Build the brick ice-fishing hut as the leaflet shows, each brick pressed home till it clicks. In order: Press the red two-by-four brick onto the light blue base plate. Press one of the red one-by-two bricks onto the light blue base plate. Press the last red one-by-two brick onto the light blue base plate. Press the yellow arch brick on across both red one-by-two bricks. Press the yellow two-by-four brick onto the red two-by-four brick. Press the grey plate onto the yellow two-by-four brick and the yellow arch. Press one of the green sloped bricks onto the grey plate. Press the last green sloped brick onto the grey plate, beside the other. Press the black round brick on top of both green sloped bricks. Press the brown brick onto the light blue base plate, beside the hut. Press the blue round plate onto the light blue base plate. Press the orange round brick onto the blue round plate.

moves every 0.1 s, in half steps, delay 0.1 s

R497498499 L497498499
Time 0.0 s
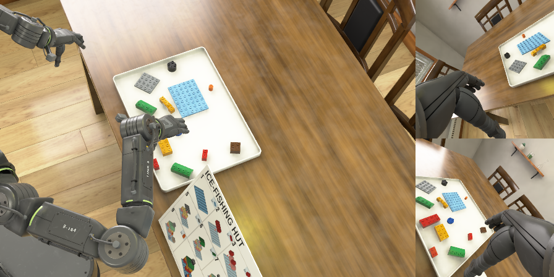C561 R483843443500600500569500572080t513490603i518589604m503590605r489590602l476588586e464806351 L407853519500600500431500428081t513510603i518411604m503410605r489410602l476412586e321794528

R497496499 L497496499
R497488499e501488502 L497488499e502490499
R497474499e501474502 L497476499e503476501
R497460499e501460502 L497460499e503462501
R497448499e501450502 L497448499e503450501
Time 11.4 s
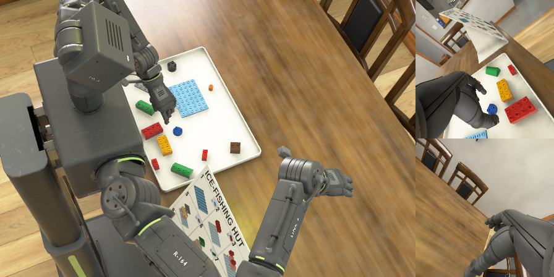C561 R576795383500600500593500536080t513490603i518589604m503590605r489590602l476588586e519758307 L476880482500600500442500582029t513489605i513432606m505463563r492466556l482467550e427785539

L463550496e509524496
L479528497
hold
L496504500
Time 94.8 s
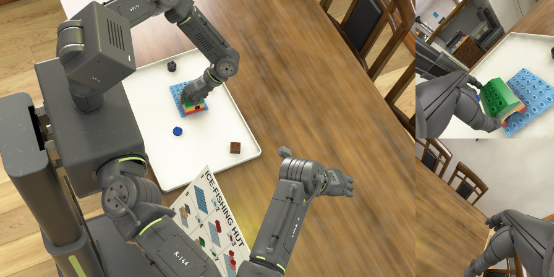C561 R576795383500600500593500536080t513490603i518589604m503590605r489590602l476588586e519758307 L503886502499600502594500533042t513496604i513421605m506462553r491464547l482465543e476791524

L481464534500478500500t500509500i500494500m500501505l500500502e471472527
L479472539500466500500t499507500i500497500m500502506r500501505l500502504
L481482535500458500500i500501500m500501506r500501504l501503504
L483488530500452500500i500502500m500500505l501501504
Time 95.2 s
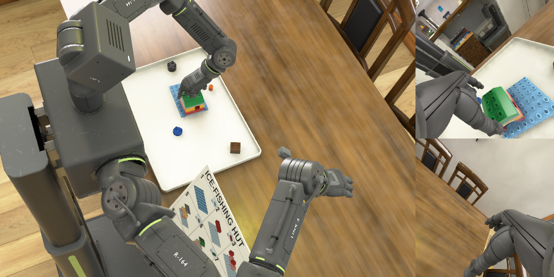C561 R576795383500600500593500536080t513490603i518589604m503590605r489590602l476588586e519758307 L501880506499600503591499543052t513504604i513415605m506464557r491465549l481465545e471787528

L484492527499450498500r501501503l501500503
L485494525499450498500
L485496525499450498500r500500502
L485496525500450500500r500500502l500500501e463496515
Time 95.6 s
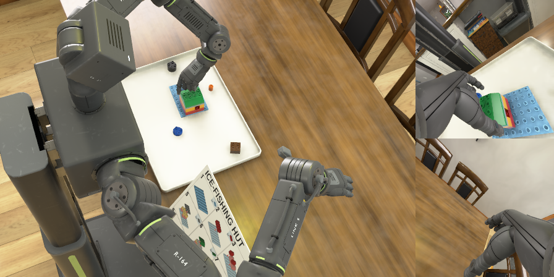C561 R576795383500600500593500536080t513490603i518589604m503590605r489590602l476588586e519758307 L498879511499600502576499565052t512505604i513418605m506464562r492467553l482467549e464786532

L486496527500448500500e465494515
L486496527500448500500
L486498527499450498500
L487498524499450498500
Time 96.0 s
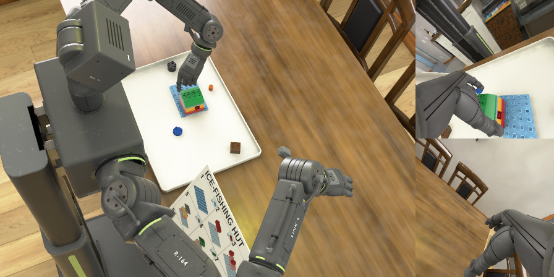C561 R576795383500600500593500536080t513490603i518589604m503590605r489590602l476588586e519757307 L497878515499600502554499584052t512505604i513418605m506464562r492467555l482467550e458785535

L485498525499450498500
L485498525500450500500
L485498525500450500500
L485498525502450499500
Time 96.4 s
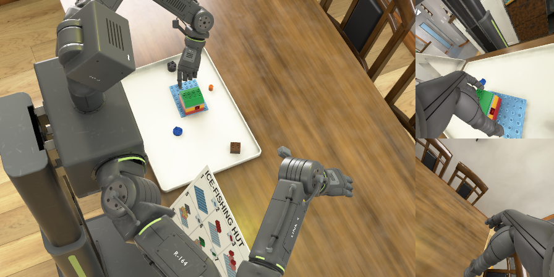C561 R576795383500600500593500536080t513490603i518589604m503590605r489590602l476588586e519757307 L495878519499600501528499596052t512505604i513418605m506464562r492467555l482467550e450785537

L485498525501450497500
L485498525501450497500
L485498525499448498500e459490506
L485498525500448500500
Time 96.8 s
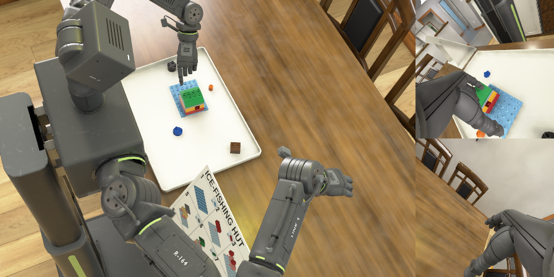C561 R576795383500600500593500536080t513490603i518589604m503590605r489590602l476588586e519757307 L493878524499600501501499600052t512505604i513418605m506464562r492467555l482467550e442785539

L485498525500450500500
L487498524499450498500
L485500525499450498500
L485500525499450498500
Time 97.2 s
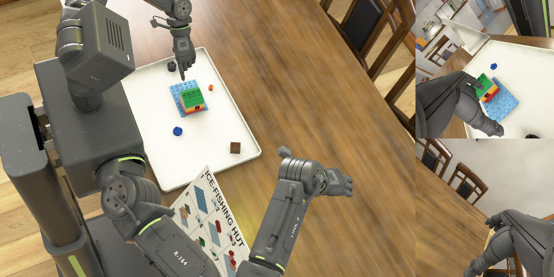C561 R576795383500600500593500536080t513490603i518589604m503590605r489590602l476588586e519757307 L491878528499600501472499596052t512505604i513418605m506464562r492467555l482467550e435783540

L485500525502450499500
L487502524502450499500
L487504524500450500500
L487504524499450498500
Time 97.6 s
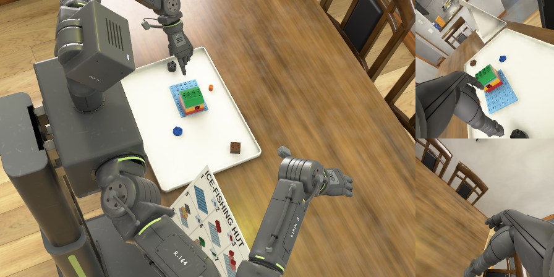C561 R576795383500600500593500536080t513490603i518589604m503590605r489590602l476588586e519757307 L489878532499600501446499584052t512505604i513418605m506464562r492467555l482467550e429782540

L487504524499450498500
L487506524501448497500
L486508522502448499500
L484510523502448499500
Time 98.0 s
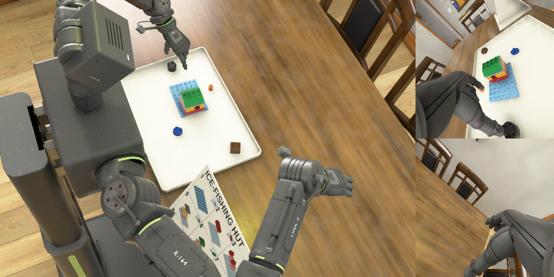C561 R576795383500600500593500536080t513490603i518589604m503590605r489590602l476588586e519757307 L487879536499600500425500566052t512505604i513418605m506464562r492467555l482467550e423781539

L485510520500450500500
L486514522499450498500
L488518521499452498500
L488528521501454497500e488520494
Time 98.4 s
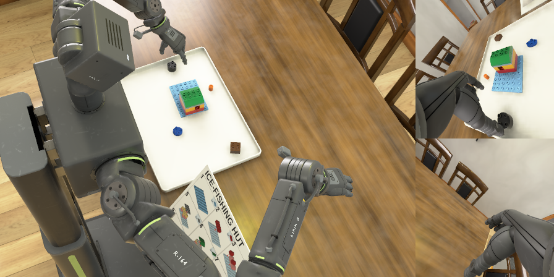C561 R576795383500600500593500536080t513490603i518589604m503590605r489590602l476588586e519757307 L485881540500600500409500542052t512505604i513418605m506464562r492467555l482467550e419781539

L488540521502460499500e492530493
L488546517500472500500
L492544511500484500500
L495530504
